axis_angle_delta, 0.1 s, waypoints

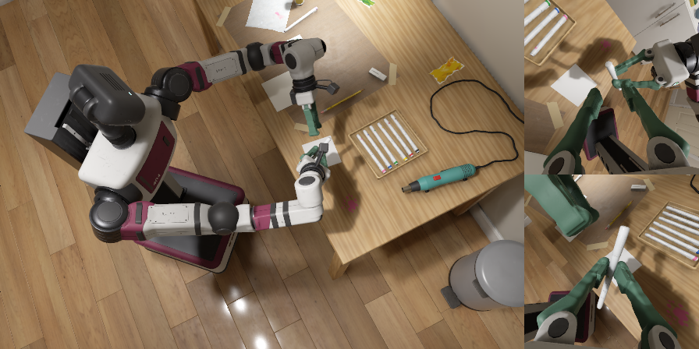R 528 183 906, -10 76 -65, 91 -19 -36, 9. L 502 238 960, 39 -55 -74, 7 -78 62, 32. Camera 643 -309 2147, -19 29 -94, 94 32 -9

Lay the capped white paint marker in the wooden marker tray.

right position: 0.3 0.2 0.1; rotation: 0.24 0.80 -0.55 12.3; gripper: 0.0
left position: -1.2 -0.5 -0.3; rotation: 0.72 -0.67 0.16 4.7
